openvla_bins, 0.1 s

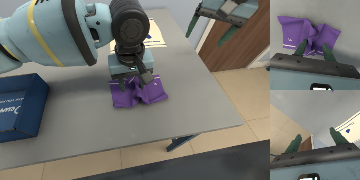R 220 -167 392, -3 40 91, -94 -33 11, 91. L -9 -13 406, 2 56 83, -98 17 -9, 50. Base. Head -10 56. Camera 364, 0 -56 -83

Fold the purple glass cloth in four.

127 129 128 127 129 130 211 128 126 126 128 128 128 117 128 128 128 128 128
